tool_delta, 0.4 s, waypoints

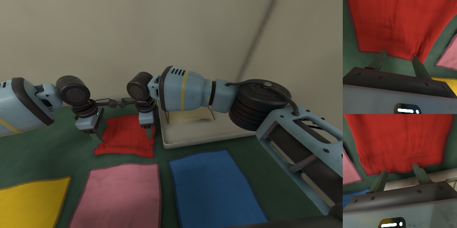R -94 403 315, -1 100 -1, -14 1 99, 70. L -289 401 290, 0 100 -1, 15 -1 -99, 70. Base. Head -5 45. Camera 442, 0 71 71, 100 0 0

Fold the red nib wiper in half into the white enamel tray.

R500505526500500500500 L500500528
